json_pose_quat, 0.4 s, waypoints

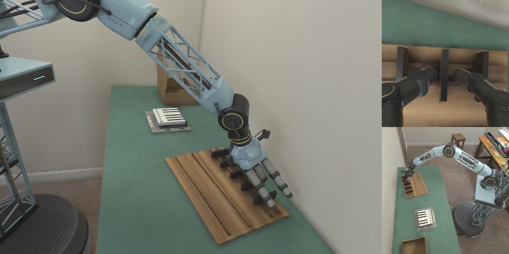R 1026 43 58, 40 18 -90, 59 -80 10, 23, tips 0 -24 176, 30 123 159, 0 22 178, -30 121 160. Base. Camera 879 -593 555, -12 87 -47, 98 18 10
{"arm": {"position": [1.026, 0.043, 0.058], "rotation": [0.020, -0.922, -0.315, -0.224], "gripper": 0.023, "thumb": [0.000, -0.024, 0.176], "index": [0.030, 0.123, 0.159], "middle": [0.000, 0.022, 0.178], "ring": [-0.030, 0.121, 0.160]}, "base": [0.000, 0.000, 0.000]}

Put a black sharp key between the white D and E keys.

{"arm": {"rotation": [0.020, -0.922, -0.315, -0.225], "gripper": 0.014, "thumb": [0.000, -0.020, 0.176], "index": [0.030, 0.125, 0.157], "middle": [0.000, 0.017, 0.178], "ring": [-0.030, 0.125, 0.156]}}
